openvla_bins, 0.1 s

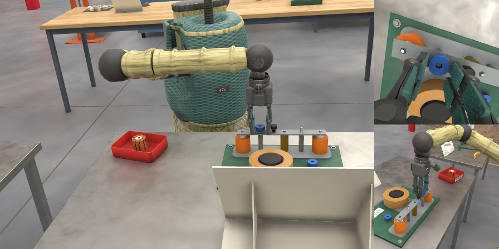R 238 6 1401, 9 89 44, 98 0 -20, 36. Camera 754, -10 -89 -44

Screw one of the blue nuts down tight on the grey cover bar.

128 128 127 128 127 128 52
